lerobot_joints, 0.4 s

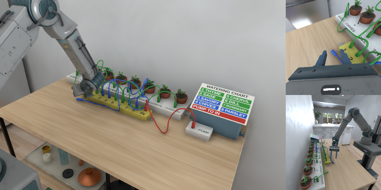R joints -2 47 -5 108 90 49 33, 616 145 59, 30 71 -64, 92 -39 1, 44. Torso joints 427. Base. Camera -76 -588 625, 75 42 -51, 51 -86 4
{"j1.pos": -2.1, "j2.pos": 46.7, "j3.pos": -4.6, "j4.pos": 107.7, "j5.pos": 90.4, "j6.pos": 48.5, "j7.pos": 33.4, "grip.pos": 40, "t1.pos": 427.0, "forward.pos": 0.0, "left.pos": 0.0, "turn_left.pos": 0.0}

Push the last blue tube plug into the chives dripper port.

{"j1.pos": -2.6, "j2.pos": 51.7, "j3.pos": -4.4, "j4.pos": 101.6, "j5.pos": 84.5, "j6.pos": 51.4, "j7.pos": 34.1, "grip.pos": 27, "t1.pos": 427.0, "forward.pos": 0.0, "left.pos": 0.0, "turn_left.pos": 0.0}
